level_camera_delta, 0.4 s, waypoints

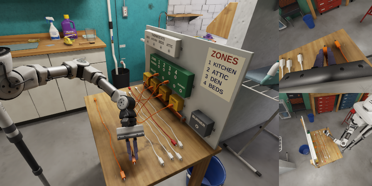R -26 533 382, 15 66 -74, -98 0 -21, 13. Base. Camera 585, 0 52 85, 100 0 0

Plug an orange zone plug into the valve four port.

R521436552500451499487 B500500500
